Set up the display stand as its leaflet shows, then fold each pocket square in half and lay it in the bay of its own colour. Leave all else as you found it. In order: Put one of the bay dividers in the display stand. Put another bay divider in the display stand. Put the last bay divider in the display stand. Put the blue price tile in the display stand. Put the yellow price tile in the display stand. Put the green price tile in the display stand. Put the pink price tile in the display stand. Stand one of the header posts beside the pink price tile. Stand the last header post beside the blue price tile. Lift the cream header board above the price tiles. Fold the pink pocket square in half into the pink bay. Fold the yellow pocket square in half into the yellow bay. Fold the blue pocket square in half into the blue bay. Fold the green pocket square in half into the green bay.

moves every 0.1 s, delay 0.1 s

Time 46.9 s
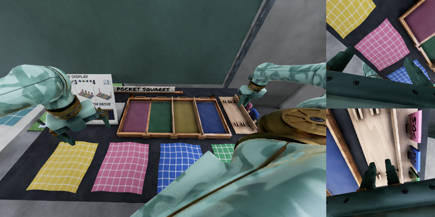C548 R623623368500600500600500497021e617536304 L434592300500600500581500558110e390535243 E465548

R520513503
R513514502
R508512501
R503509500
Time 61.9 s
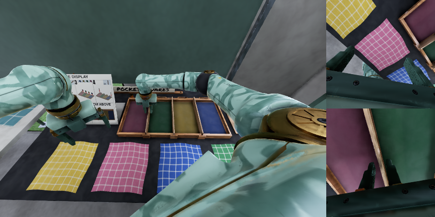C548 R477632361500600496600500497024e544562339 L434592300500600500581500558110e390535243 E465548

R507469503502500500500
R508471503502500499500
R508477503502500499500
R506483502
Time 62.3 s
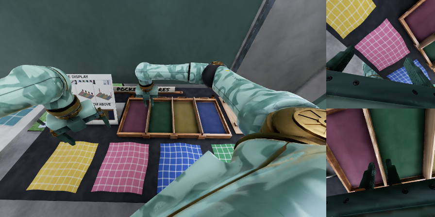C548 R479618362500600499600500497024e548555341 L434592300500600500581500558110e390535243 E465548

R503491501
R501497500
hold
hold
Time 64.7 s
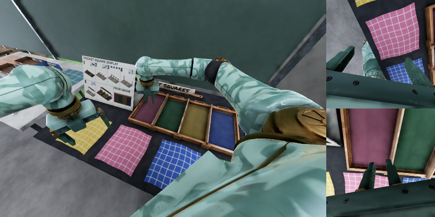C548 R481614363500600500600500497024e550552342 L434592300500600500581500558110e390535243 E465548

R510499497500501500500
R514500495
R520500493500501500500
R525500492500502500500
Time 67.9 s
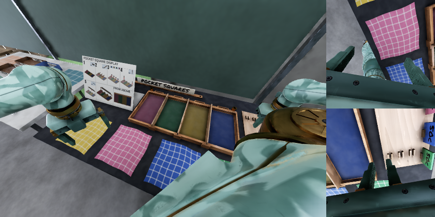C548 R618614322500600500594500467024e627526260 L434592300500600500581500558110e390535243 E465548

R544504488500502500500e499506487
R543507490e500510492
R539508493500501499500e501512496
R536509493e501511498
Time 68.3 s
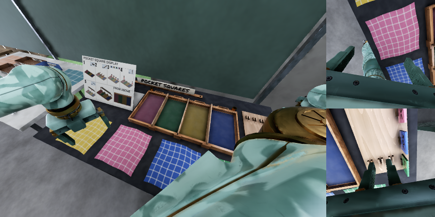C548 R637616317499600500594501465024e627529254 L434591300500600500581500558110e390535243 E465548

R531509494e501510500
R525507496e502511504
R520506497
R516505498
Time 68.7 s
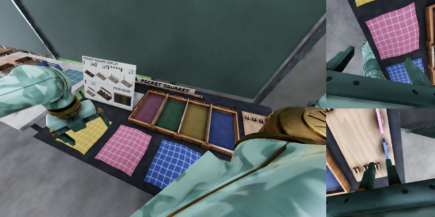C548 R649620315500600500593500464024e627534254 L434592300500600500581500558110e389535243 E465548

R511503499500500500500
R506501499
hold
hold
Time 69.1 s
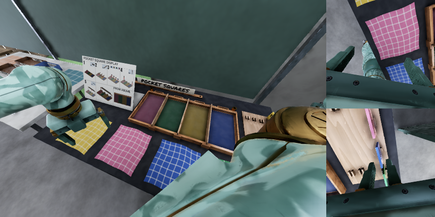C548 R654622314499600500593501464024e627537255 L434592300500600500581500558110e389535243 E465548

hold
R500505500
R500511501
R499516502
R499519501
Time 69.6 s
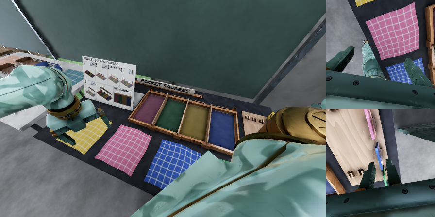C548 R654623314500600500593500464024e627538256 L434592300500600500581500558110e390535243 E465548

R499520501
R499520500e500514504
R500517500e500514504
R500513500e500510504
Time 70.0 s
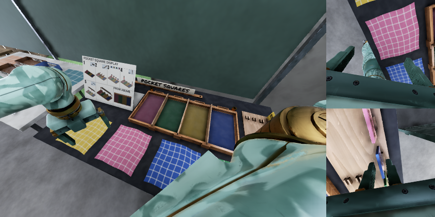C548 R654633315500600500593500464024e628543258 L434592300500600500581500558110e390535243 E465548

R500506500e500504502
R500501500e500501500
hold
hold
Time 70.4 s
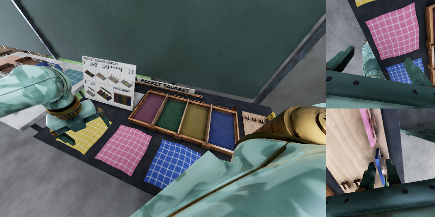C548 R654637315500600500593500464024e627546259 L434592300500600500581500558110e390535243 E465548

R500500500500500500476
hold
hold
hold
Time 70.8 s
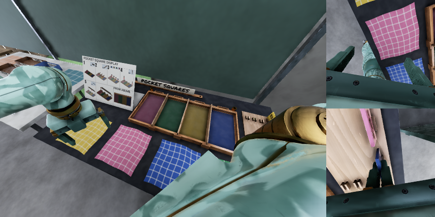C548 R654637315500600500593500464005e627546259 L434592300500600500581500558110e390535243 E465548

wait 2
R500497499
R500493499
R500488499
R500483500
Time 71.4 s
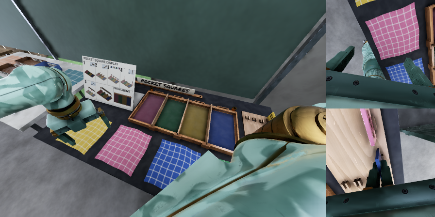C548 R654636315500600500593500464005e627545258 L434592300500600500581500558110e389535243 E465548

R500477500
R499472501
R496471503500498500500e499485494
R492472507500496500500
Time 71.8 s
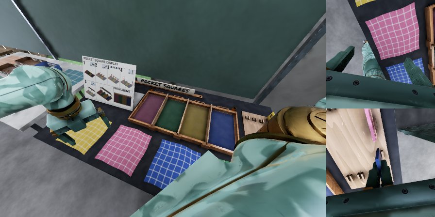C548 R654626315500600500593500464005e627538256 L434592300500600500581500558110e390535243 E465548

R486479514500491500500
R481486520500486500500
R479491523500483500500
R478493523500483500500e501502514
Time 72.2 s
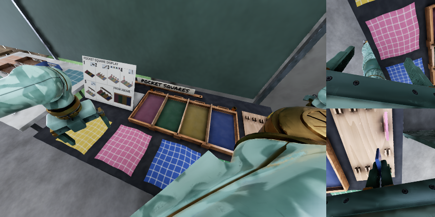C548 R649617320500600500597500474005e627533258 L434592300500600500581500558110e390535243 E465548

R479496522500484501500e501504515
R481498522500484501500e501505517
R482499522500484500500
R483500520500484500500
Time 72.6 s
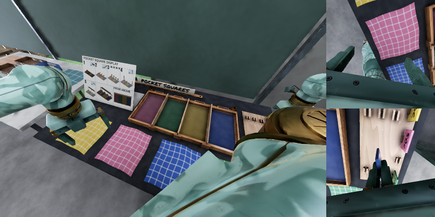C548 R640614330500600500600500499005e628534265 L434592300500600500581500558110e390535243 E465548

R483501520500483500500
R484501521501483500500
R484500521501484500500e499508517
R483500521500484500500
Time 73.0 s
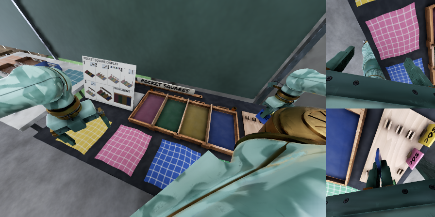C548 R631615340500600500596500527005e628536273 L434592300500600500581500558110e390535243 E465548

R483501520500484500500
R483501520500484500500
R484500521500483500500
R484500521500483500500
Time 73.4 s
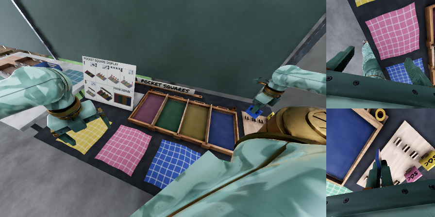C548 R623616350500600500587500550005e626539281 L434592300500600500581500558110e390536243 E465548

R483500520501484500500e495506518
R483500520501484500500e494507519
R483500521500484500500e492503522
R484500521500484500500e492503522
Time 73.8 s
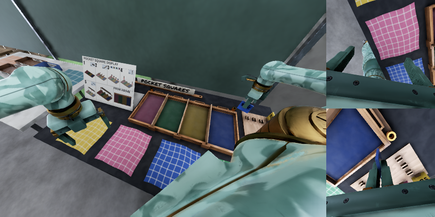C548 R617616358500600500573500568005e624540290 L434592300500600500581500558110e389536243 E465548

R484501520500484500500
R485500519501485500500
R486500517500486500500
R487500514500488500500
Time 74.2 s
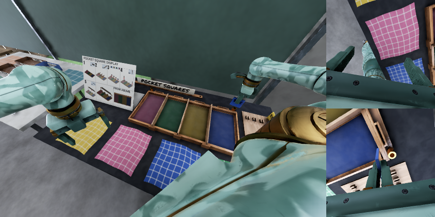C548 R610616367500600500554500584005e620541299 L434592300500600500581500558110e389535243 E465548

R490501511500491500500
R494500509501493500500
R496499506501495500500
R497499503500497500500
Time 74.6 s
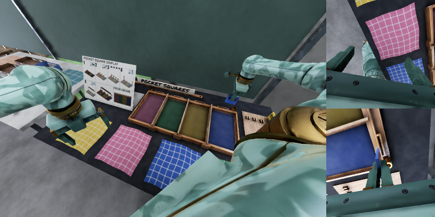C548 R605617373500600500538500592005e617541305 L434592300500600500581500558110e390535243 E465548

hold
hold
hold
R498504500
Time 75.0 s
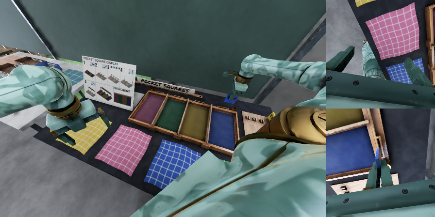C548 R604617374500600500536500593005e616541306 L434592300500600500581500558110e390535243 E465548

R496509501
R495513503
R495516503
R495517502
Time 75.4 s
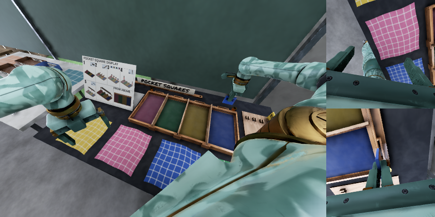C548 R602620375500600500536500593005e615541308 L434592300500600500581500558110e390535243 E465548

R497517501
R498514500
R499511500
R500506500
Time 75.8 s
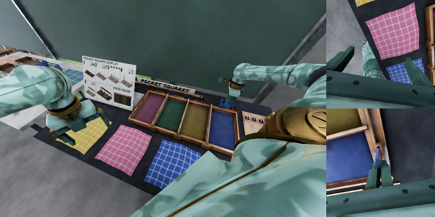C548 R601628376500600500536500593005e612542311 L434592300500600500581500558110e390535243 E465548

hold
hold
hold
R500500499
R501501499
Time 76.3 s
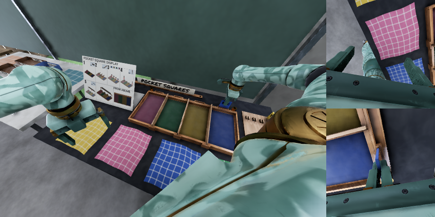C548 R601629376500600500536500593005e612542312 L434592300500600500581500558110e390535243 E465548

R501502498
R500503499
R500504499
R500504500
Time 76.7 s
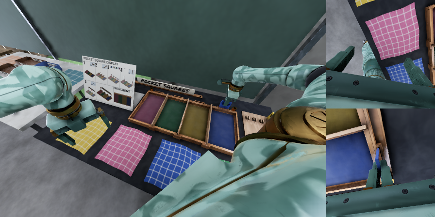C548 R601631375500600500536500593005e612542312 L434592300500600500581500558110e390535243 E465548

R500504500
R500504499
R500504499
R500504500
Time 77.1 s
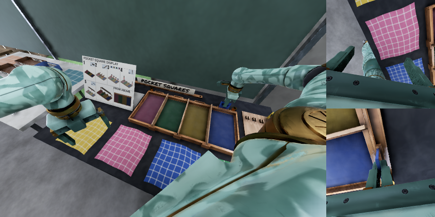C548 R601632375500600500536500593005e611542313 L434592300500600500581500558110e390535243 E465548

R500504500
R500504499
R500504499
R500504500
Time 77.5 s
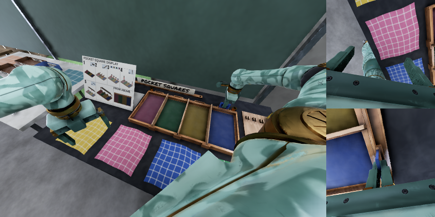C548 R601635375500600500536500593005e611543314 L434592300500600500581500558110e390535243 E465548

R500504500
R500500500
hold
hold
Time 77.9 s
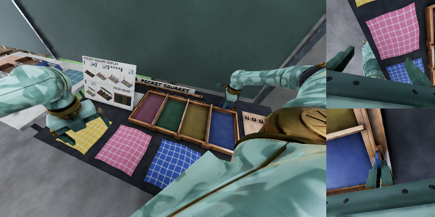C548 R601636376500600500536500593005e610543315 L434592300500600500581500558110e390535243 E465548

hold
hold
hold
R500499499500500500519
hold
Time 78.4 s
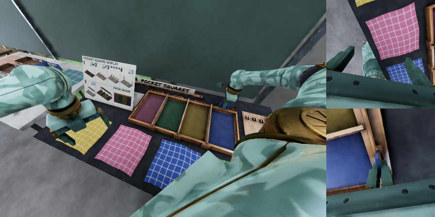C548 R601636375500600500536500593009e610543314 L434592300500600500581500558110e390535243 E465548

hold
hold
R499497500
R500494500
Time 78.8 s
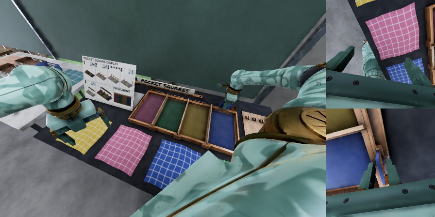C548 R601635375500600500536500593024e610543314 L434592300500600500581500558110e390535243 E465548

R500488500
R500483499
R501477499
R502473499
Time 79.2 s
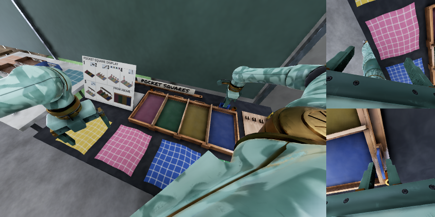C548 R601630375500600500536500593024e612542312 L434592300500600500581500558110e390535243 E465548

R505474498500503500500
R508479496501507501500
R513487493502512501500
R517494491502515501500
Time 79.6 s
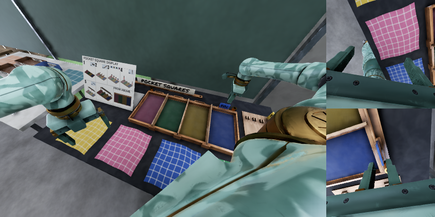C548 R604619374499600502543499590024e616541307 L434592300500600500581500558110e390535243 E465548

R519497490502516502500
R519498490502516502500
R519499489503516502500
R519499489503516502500e509501481
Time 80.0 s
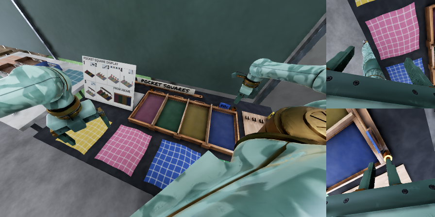C548 R612618370497600505563498577024e619540300 L434592300500600500581500558110e390535243 E465548

R520499490502516502500
R520499490502516502500
R520499490502516501500
R519498490503516501500
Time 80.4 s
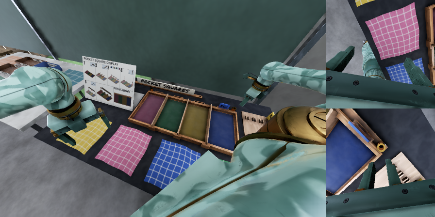C548 R620619366496600509579497562024e623540293 L434592300500600500581500558110e389536243 E465548

R519498490503516502500
R520498490502516502500
R520499490502517502500
R520499490503517501500
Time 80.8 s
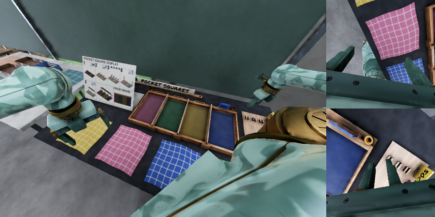C548 R629618362497599514593498537024e625539287 L434592300500600500581500558110e389536243 E465548

R520498490503516501500e503500485
R520498490502516502500e502501487
R521499490502516502500e502500488
R523500491503516501500e502499489
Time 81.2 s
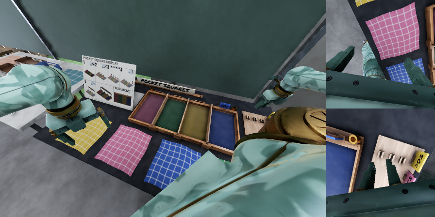C548 R639616357499598519599499512024e626537281 L434591299500600500581500558110e390535243 E465548

R527503493504516500500e502503493
R531506494505515500500
R532507496506515499500
R533507496505514499500
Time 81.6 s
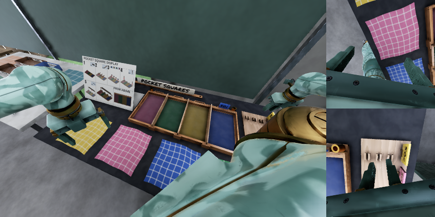C548 R651619354503597525599500488024e627539277 L434592300500600500581500558110e389535243 E465548

R530506497505513499500
R526506498504511499500
R521505498503509499500
R516503498503507499500
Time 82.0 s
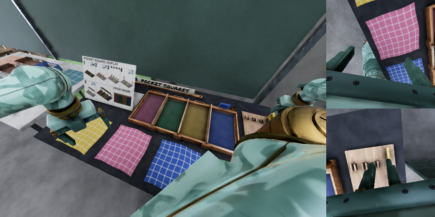C548 R664622353509595530595500470024e627542277 L434592300500600500581500558110e389536243 E465548

R511501498502505499500
R507501499501503499500
hold
hold
